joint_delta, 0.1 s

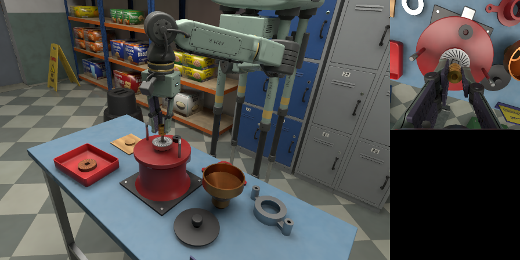R joints -56 103 79 88 77 101 -53, 759 97 204, 0 0 -100, -32 95 0, 18. Torso joints 607. Camera 1177 531 512, -70 -54 -47, -63 78 5

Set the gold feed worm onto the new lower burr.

R495485513516513483495482
